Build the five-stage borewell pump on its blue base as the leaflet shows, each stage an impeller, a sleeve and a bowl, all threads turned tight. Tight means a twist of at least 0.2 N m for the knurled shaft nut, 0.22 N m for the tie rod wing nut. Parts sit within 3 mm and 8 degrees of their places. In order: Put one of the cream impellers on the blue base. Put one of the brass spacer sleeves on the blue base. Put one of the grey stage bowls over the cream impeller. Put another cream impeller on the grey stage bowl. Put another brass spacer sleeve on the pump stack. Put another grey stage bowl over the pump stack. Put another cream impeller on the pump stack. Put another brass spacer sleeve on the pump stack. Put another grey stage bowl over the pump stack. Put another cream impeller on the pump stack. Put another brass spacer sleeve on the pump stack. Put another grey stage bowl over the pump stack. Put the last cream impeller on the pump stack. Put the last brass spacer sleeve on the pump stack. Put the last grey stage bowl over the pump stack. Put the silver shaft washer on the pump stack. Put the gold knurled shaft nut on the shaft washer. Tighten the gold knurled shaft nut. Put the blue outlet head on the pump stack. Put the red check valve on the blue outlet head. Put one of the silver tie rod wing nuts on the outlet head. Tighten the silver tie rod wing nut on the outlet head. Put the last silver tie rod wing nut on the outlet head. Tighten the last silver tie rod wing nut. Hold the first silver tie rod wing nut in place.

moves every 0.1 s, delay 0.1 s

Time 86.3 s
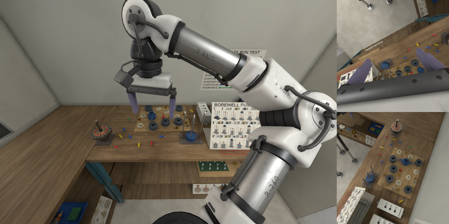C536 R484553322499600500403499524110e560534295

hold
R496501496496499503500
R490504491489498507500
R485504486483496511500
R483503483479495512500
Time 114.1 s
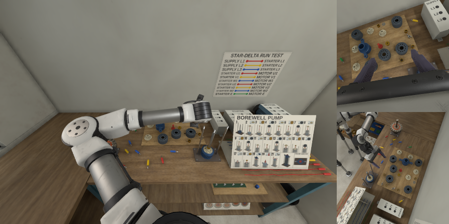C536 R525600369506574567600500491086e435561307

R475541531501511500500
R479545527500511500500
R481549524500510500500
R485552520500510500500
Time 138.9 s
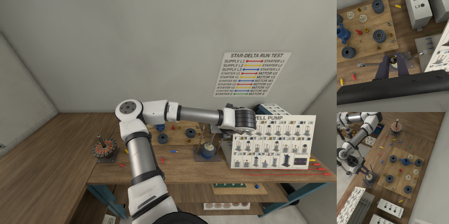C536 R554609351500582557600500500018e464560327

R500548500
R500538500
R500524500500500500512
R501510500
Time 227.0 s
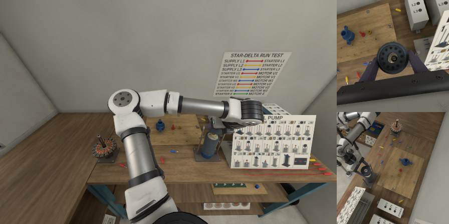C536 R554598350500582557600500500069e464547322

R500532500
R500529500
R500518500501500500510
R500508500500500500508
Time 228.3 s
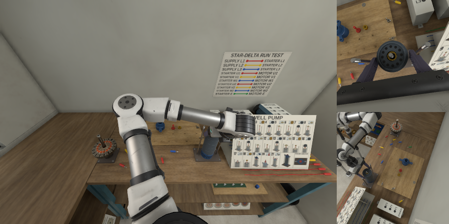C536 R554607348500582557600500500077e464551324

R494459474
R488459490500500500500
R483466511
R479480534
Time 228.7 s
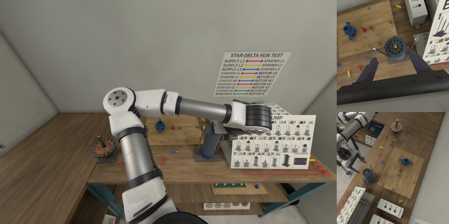C536 R550590343500582558600500500077e460544319

R478492548
R478502555
R479506556501500500487
R480511556
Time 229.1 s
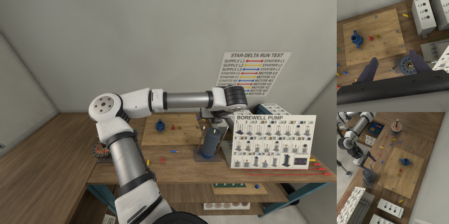C536 R542589363500582557600500500077e452548317

R481513556501500500471
R481516556
R482517555500500500480
R483520554
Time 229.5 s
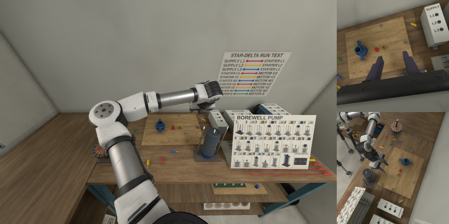C536 R534595385500582557600500500036e450555318

R483521554
R484524553
R485526552
R486529551
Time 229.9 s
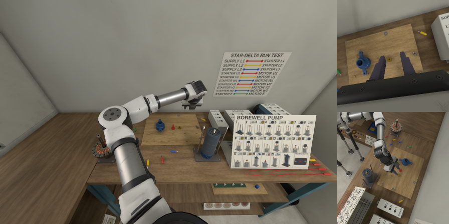C536 R529604404500582557600500500036e452560321

R487531550
R488534548
R489536546
R491540544501500500500
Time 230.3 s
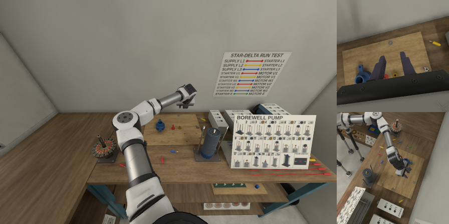C536 R523616424500582557600500500036e458569326

R492542542
R494546538
R496546535
R499541527
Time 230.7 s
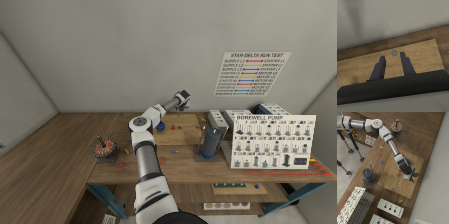C536 R520634440500582557600500500036e468579331

R501532520
R501518510
hold
hold
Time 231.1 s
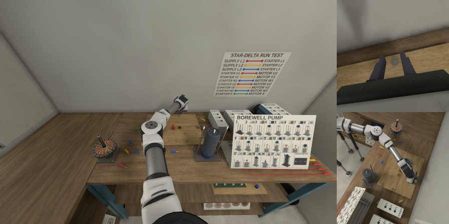C536 R520645447500582557600500500036e478587333

hold
hold
R501509500
R501517499
R501520498
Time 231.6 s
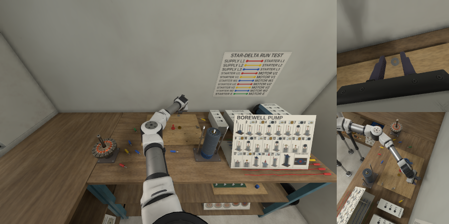C536 R520646447500582558600500500036e478587333

R500515499
R500508499
R500503500
R500503500500500500484
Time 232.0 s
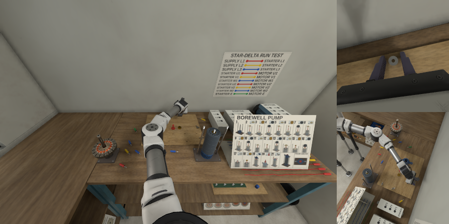C536 R520651446500582558600500500036e478590333

hold
hold
hold
hold
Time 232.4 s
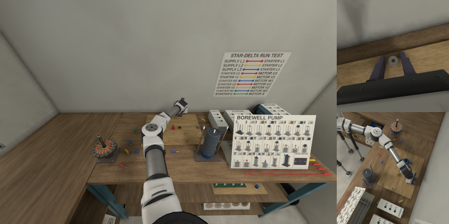C536 R521652446501581558600499500024e477590333

hold
hold
R499503500499500501496
hold
hold
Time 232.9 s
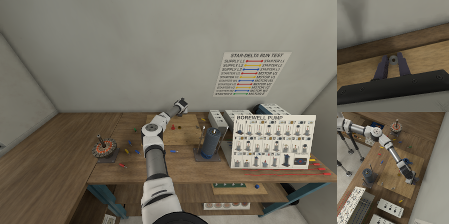C536 R520652446500581558600500500023e478590333

R500490497
R502478492
R509466479
R514464465
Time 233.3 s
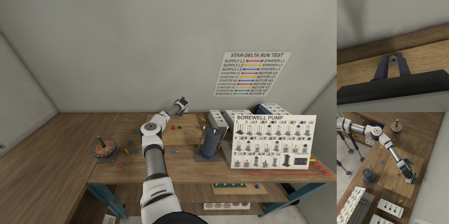C536 R521648445500582558600500500023e476588332

R518465456
R519468454
R520470452
R520470451
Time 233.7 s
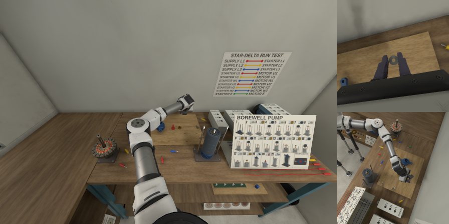C536 R527634429500581558600500500023e464579329

R520471451
R520472451
R520473451
R520472450
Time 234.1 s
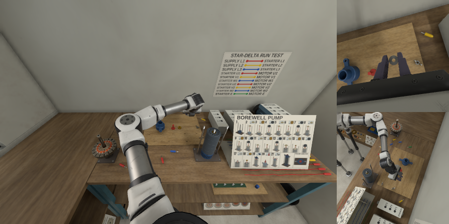C536 R534622410500581558600500500023e458572326

R520473449
R520473449
R520473449
R520474449
